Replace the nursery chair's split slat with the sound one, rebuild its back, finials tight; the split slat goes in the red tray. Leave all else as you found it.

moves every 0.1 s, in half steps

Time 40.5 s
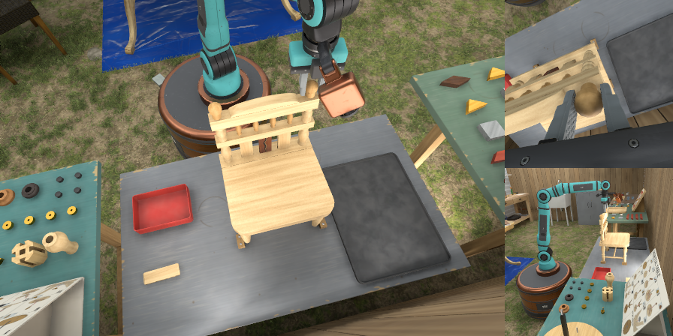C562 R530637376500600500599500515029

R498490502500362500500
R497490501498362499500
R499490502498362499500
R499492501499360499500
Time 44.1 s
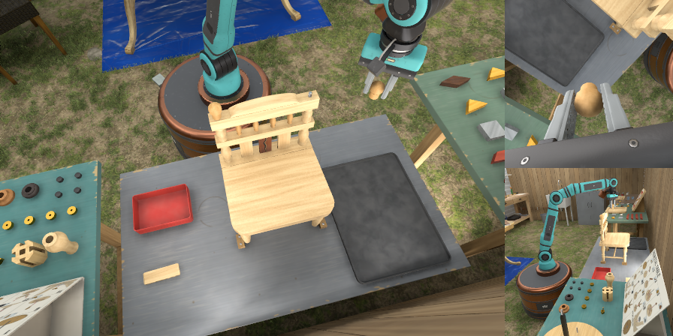C562 R568636371500600500412500548029

R547540497500546500500
R540548497500548500500
R533552499499548498500
R527558499499548498500
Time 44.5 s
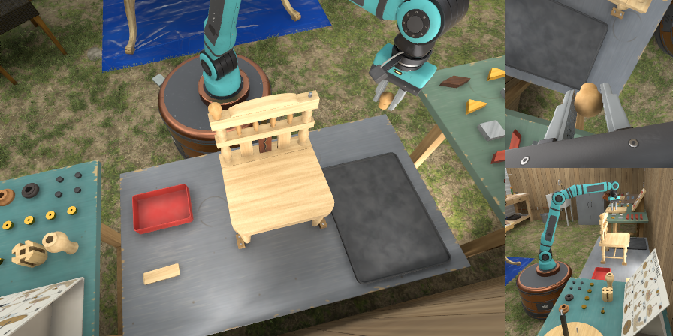C562 R575645370500600500429500571029

R520564501499546499500
R513572501500546500500
R506576502500546500500
R502580501500548500500
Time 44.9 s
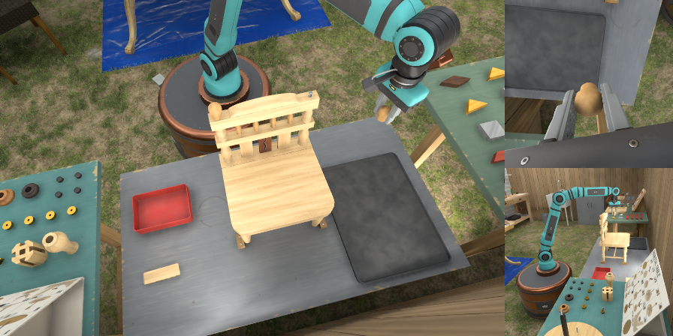C562 R578658370499600500452500588029

R499582502499548497500
R499582502499548497500
R497582503498548499500
R497582501500548500500
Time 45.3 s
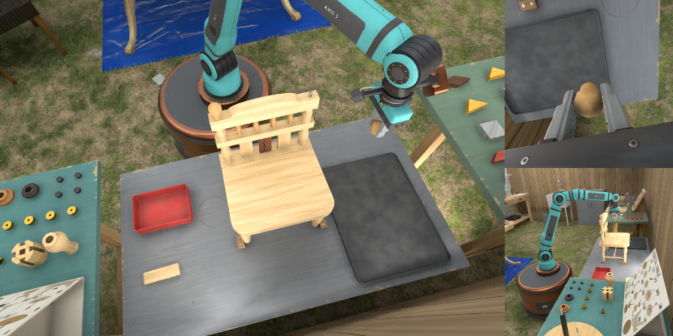C562 R578672370500600500479500598029

R498584501500546500500
R500582502500546500500
R500582502498546500500
R500582504498548500500
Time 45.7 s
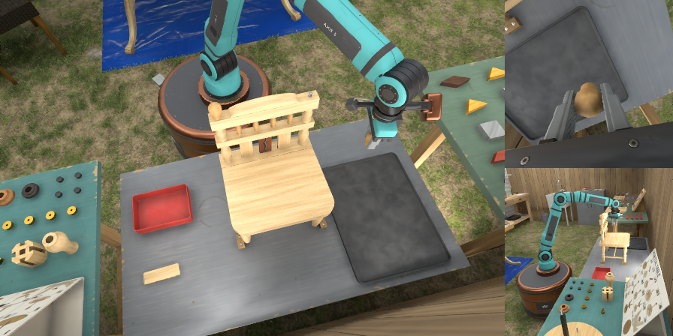C562 R578687370500600500508500600029

R498584502500548498500
R498584502500548498500
R498584502500548500500
R499582502500546500500
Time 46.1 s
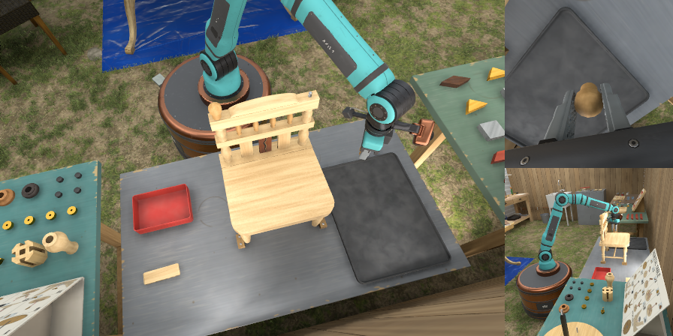C562 R578703370500600500536500593029

R499582503500546500500
R498582501500546500500
R498584501500548500500
R498584501498548501500
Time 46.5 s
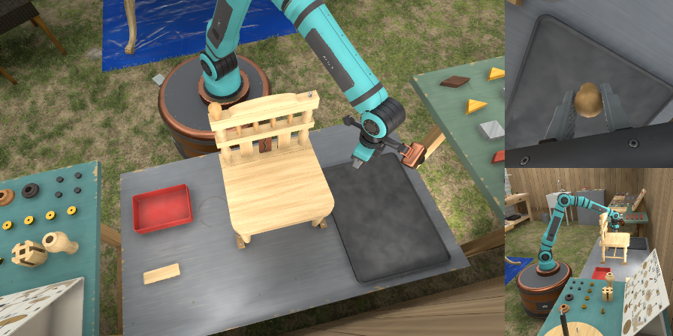C562 R578718370500600501561500579029

R498586501497544500500
R498588504499530498500
R498588504
R497574503500504500500
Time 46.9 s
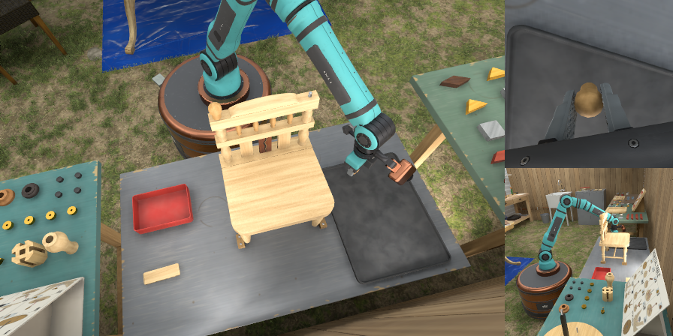C562 R577733370500600500574500568029

R499554501
R499528501
hold
hold
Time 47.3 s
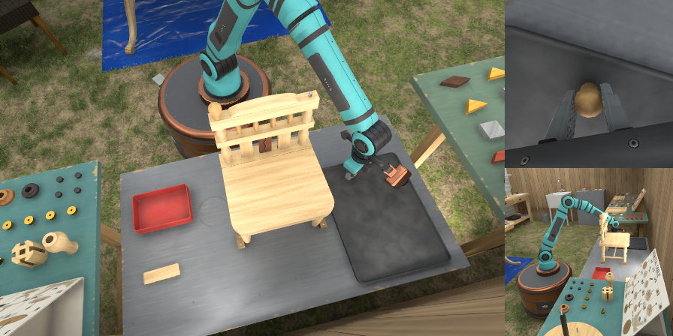C562 R577739370500600500574500568029

hold
hold
hold
R500496500
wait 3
R499496501500500500516
hold
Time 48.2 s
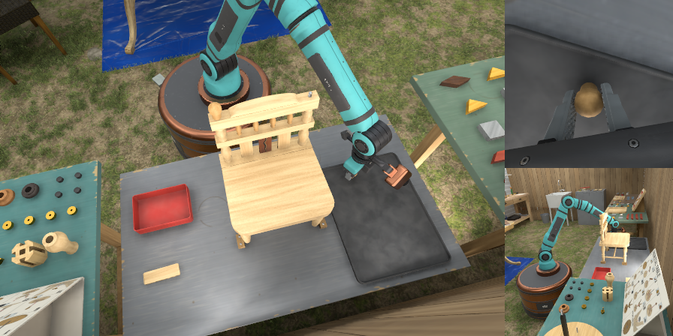C562 R578739370500600500574500568040

hold
hold
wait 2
R499474501
R499448501
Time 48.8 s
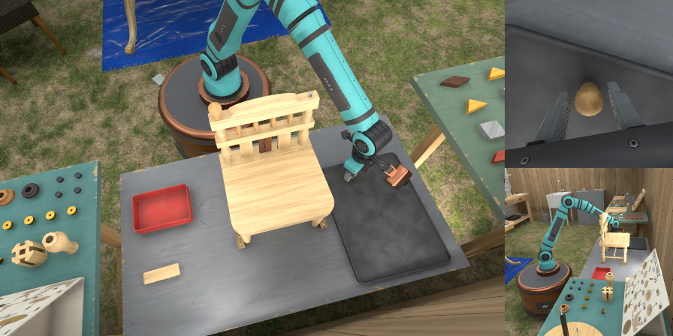C562 R578737370500600500574500568045

R499410501
R499384501499502499500
R500366500499514499500
R500360503500528500500
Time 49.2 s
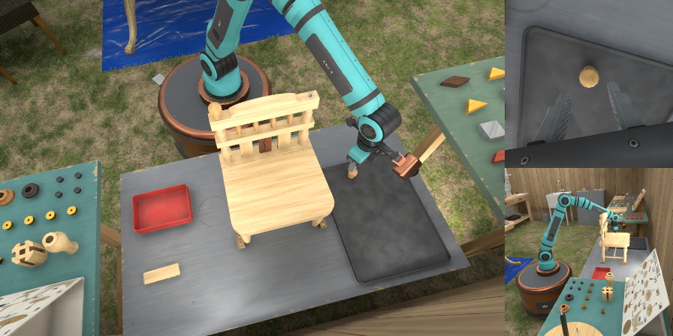C562 R578718370500600499576500565045

R500358503500538500500
R499360502500542500500
R499360502500542500500
R499360502500542500500
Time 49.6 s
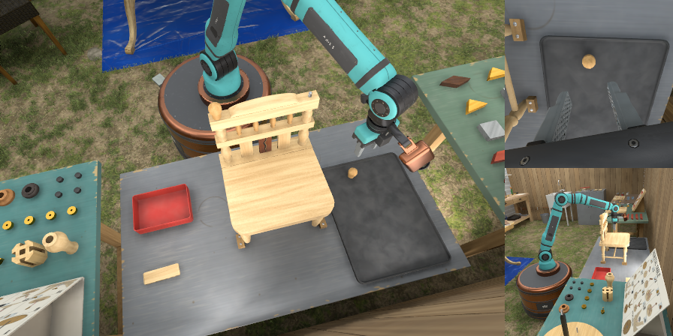C562 R578694370500600500590500544045

R499360502500542500500
R499358502500544500500
R499360502500544500500
R498360501500544500500
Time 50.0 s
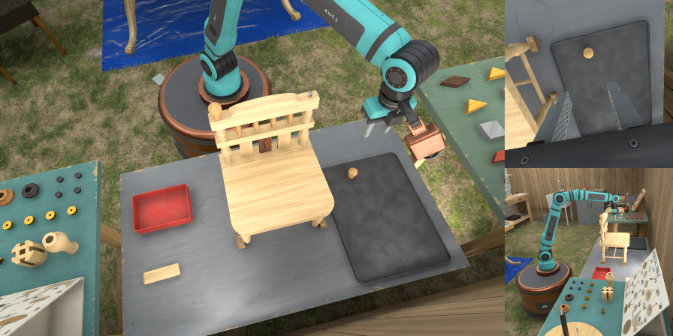C562 R578670370500600500598500519045

R495360503500542500500
R489362504500542500500
R477366506500544500500
R460374509500546500500
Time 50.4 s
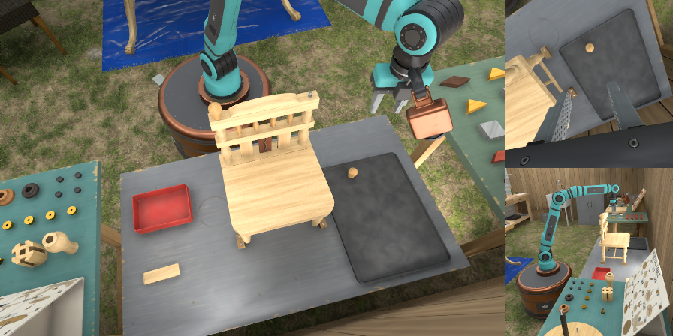C562 R576647370500600500600500493045

R440388512500546502500
R423402516500546502500
R404418521500546500500
R388432522500546500500
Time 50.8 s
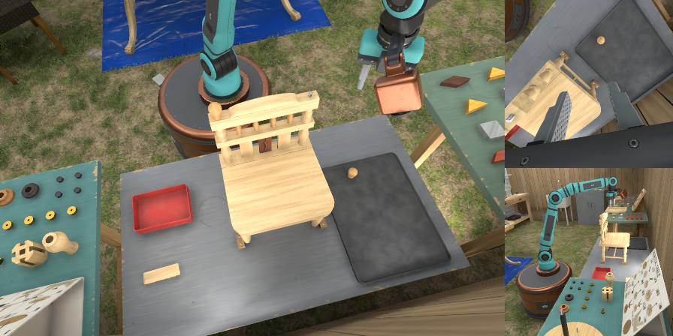C562 R562631373500600500594500465045

R376444520500546500500
R370454514501544502500
R367464506501544502500
R363472499500544500500
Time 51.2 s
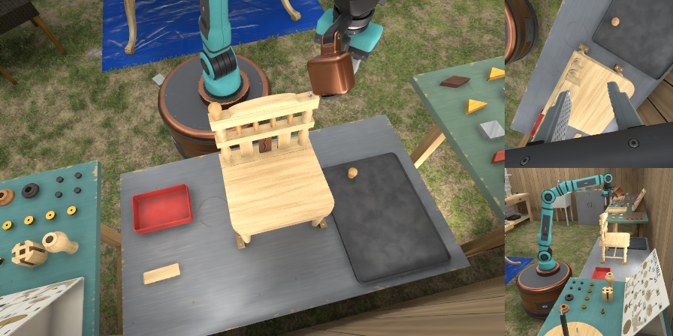C562 R540624375500600500581500441045

R363478491500544500500
R362484486500542500500
R362490479500542503500
R362494475500542503500
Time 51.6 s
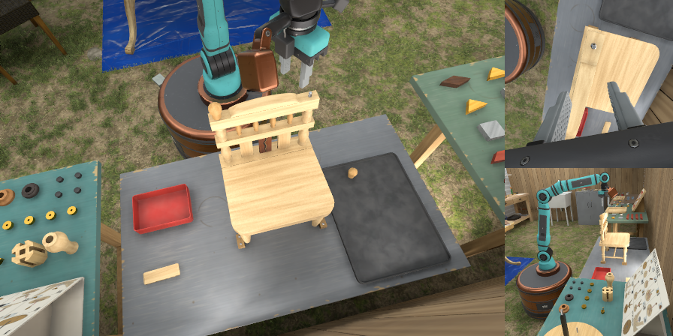C562 R517621372500600500563500422045

R363494475500542503500
R364496475500542500500
R363500475500542500500
R365510474499542502500
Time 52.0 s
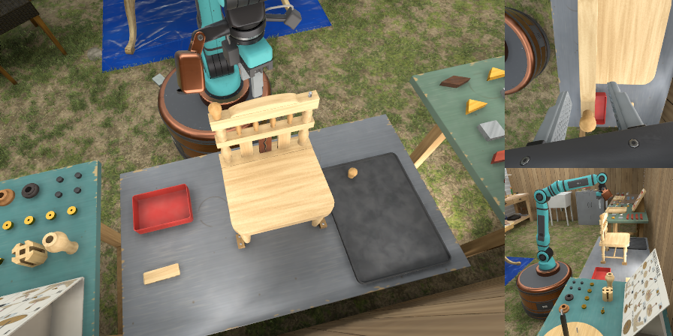C562 R493621367501600501541500409045

R376528476499536502500
R392548480499526502500
R422564486499514502500
R450570491
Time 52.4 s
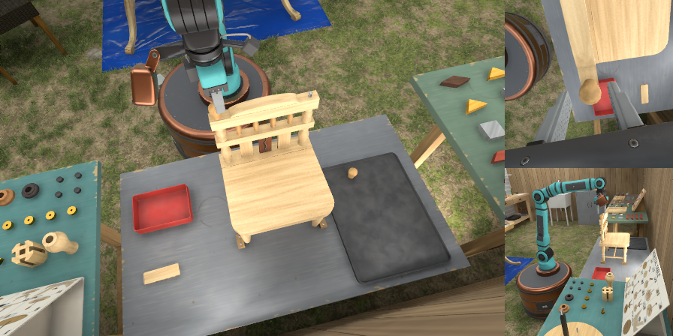C562 R476630363500600500527500404045

R476562497
R490548499
R496526501
hold
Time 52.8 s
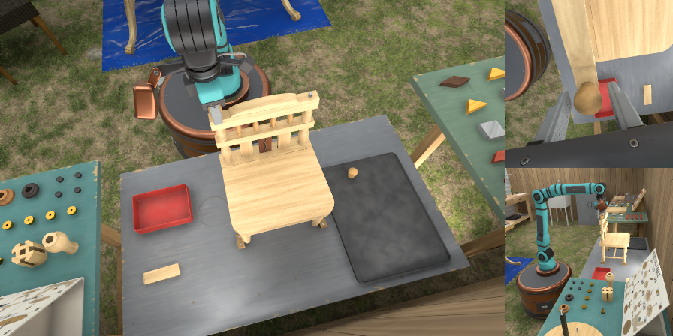C562 R474638363500600500527500404045

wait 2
R499498504
R499500504500500500460
R497500503500500500460
R497500503500500500463
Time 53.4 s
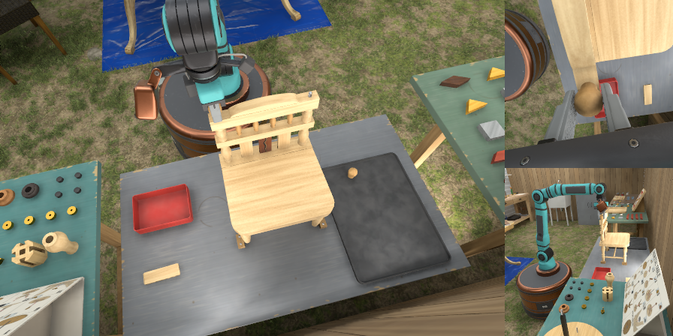C562 R474638363500600500527500404029

hold
R498498501500494500500
R498498501500456500500
R498498501500414500500
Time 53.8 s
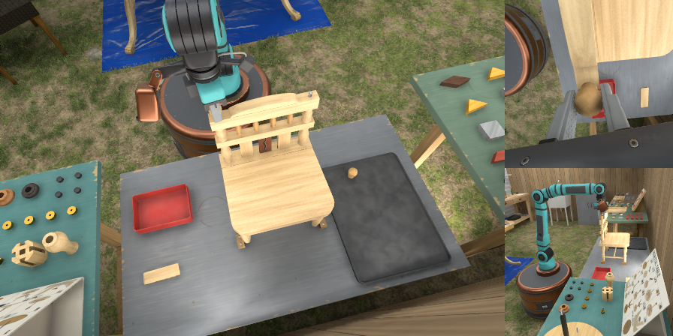C562 R474638363500600500539500408028

R497498501500380500500
R498498504500370500500
R498498503500368500500
R497498503500368500500
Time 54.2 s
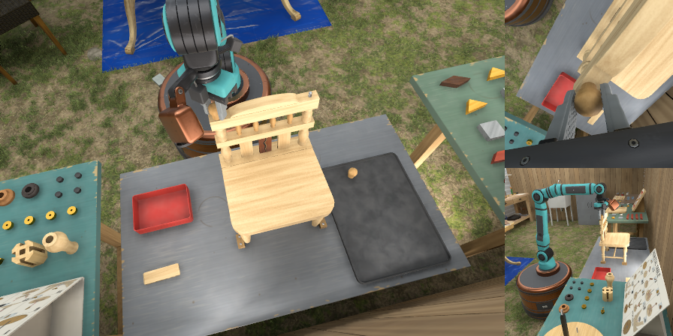C562 R474638363499600500592500460028

R497498504500368500500
R497498503500366500500
R496498502500366500500
R496498504500368500500
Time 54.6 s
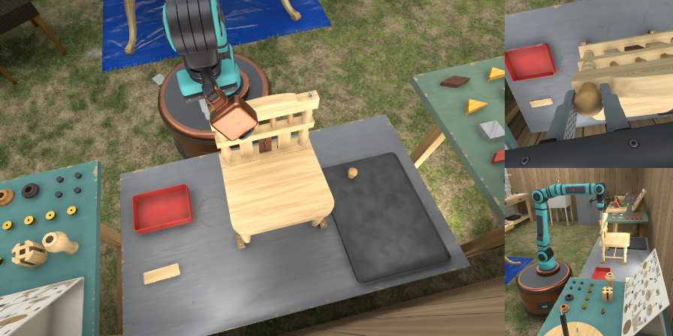C562 R475638363500600500592500538028

R497498503500368500500
R496498503500368500500
R496498502500368500500
R497498503500368500500
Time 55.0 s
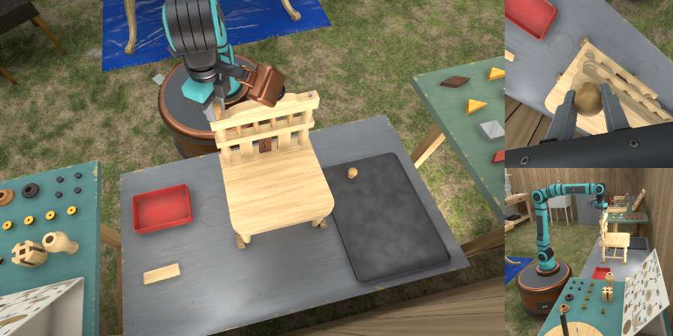C562 R475638363500600500538500592028

R496498502500368500500
R496498501500368500500
R496498502500368500500
R496498502500368500500
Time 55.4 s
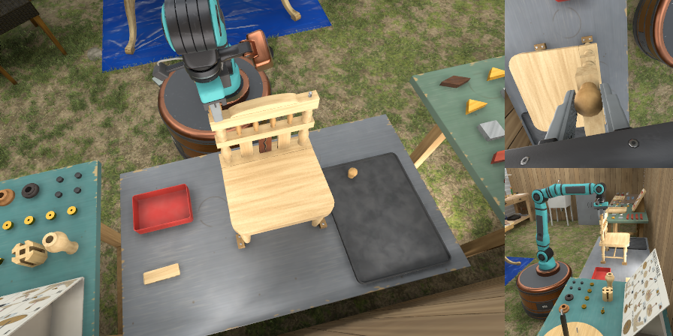C562 R475638363501600500461500592028

R496498501499368502500
R495498502499368502500
R496498502499368502500
R496498501498374501500
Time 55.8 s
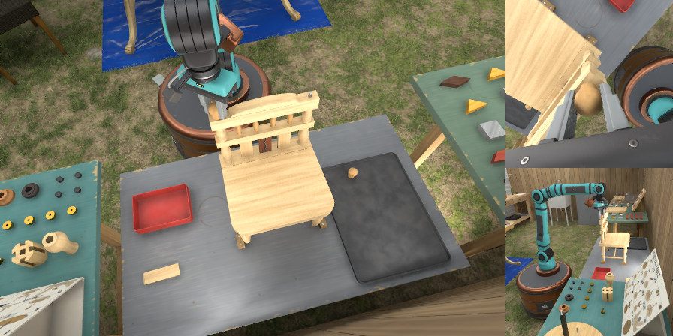C562 R475638363500600500407500537028

R496498500500410500500
hold
hold
hold
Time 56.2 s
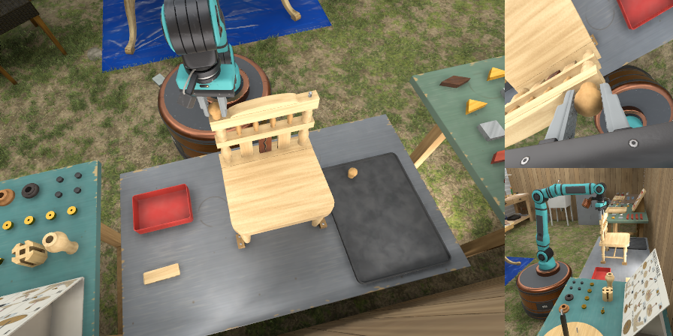C562 R474638363500600501400500508028

R496500500498500500500
hold
hold
R498498502500500500500
hold
hold
hold
R498498502500500500500
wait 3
R498498502500500500511
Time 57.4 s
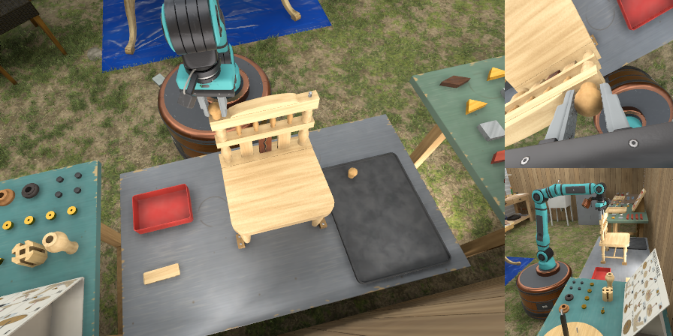C562 R474638363500600501400500507028

hold
hold
hold
hold
R498496502498526500500
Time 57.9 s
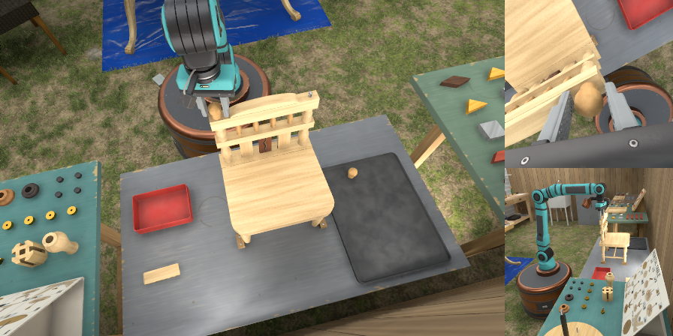C562 R474638363500600501400500507039

R498498502498566500500
R498498500500604500500
R498498500500624500500
R498498501500634500500
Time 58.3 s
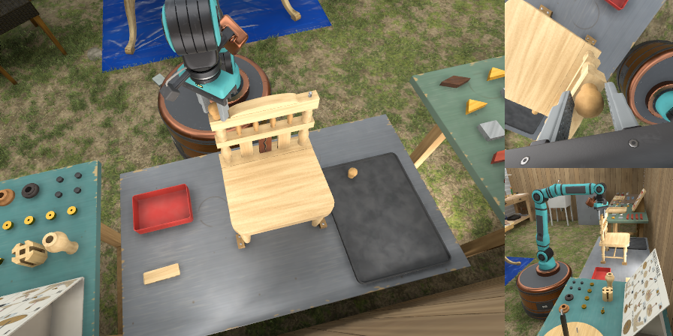C562 R474638363500600500422500562039

R499498503500638500500
R499498504499640499500
R499498502498638499500
R497496501498638499500
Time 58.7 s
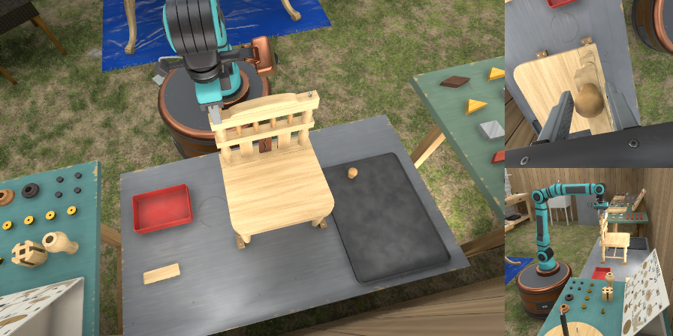C562 R474638363500600500493500600039

R498496502500638500500
R498496502500640498500
R499498502500640498500
R499498503497638499500
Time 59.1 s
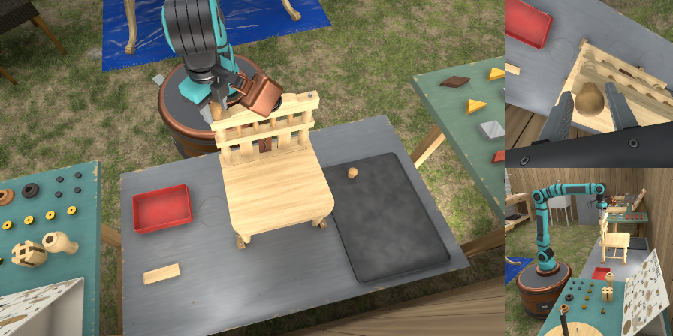C562 R474638363500600500570500572039

R500498503498638501500
R500498503499638502500
R499496502500638500500
R499496502500638500500
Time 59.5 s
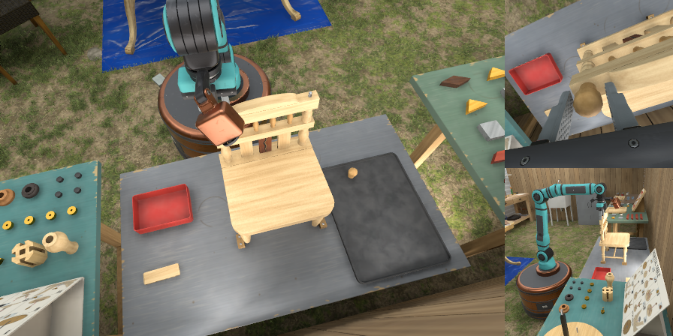C562 R475638363500600500600500497039

R498496504500638500500
R499498504500640500500
R497498503500640500500
R498498501500640500500
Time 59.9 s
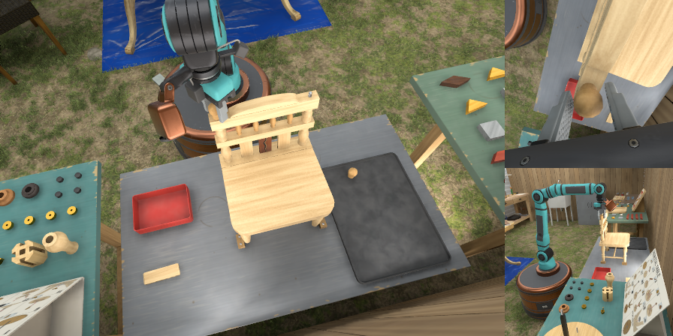C562 R475638363500600500565500424039

R499498501500638500500
R499498502500638500500
R498496504500638500500
R498496502502638500500
